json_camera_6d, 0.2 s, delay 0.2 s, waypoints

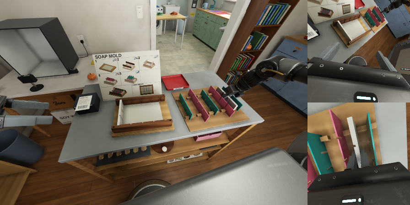R 477 -39 722, -7 39 92, 98 -15 14, 12. L -314 27 313, 65 10 75, 71 28 -65, 110. Base. Camera 560, 0 -67 -74
{"right": {"position": [0.477, -0.039, 0.722], "rotation": [-0.194, -0.907, 0.373, 0.978, -0.151, 0.142], "gripper": 0.012}, "left": {"position": [-0.314, 0.027, 0.313], "rotation": [0.278, -0.955, -0.108, 0.706, 0.279, -0.651], "gripper": 0.110}, "base": [0.000, 0.000, 0.000]}

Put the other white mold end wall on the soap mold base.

{"right": {"position": [0.467, -0.086, 0.670], "rotation": [-0.194, -0.907, 0.373, 0.978, -0.151, 0.141], "gripper": 0.000}, "left": {"position": [-0.315, 0.027, 0.313], "rotation": [0.279, -0.954, -0.109, 0.705, 0.280, -0.652], "gripper": 0.110}, "base": [0.000, 0.000, -0.001]}
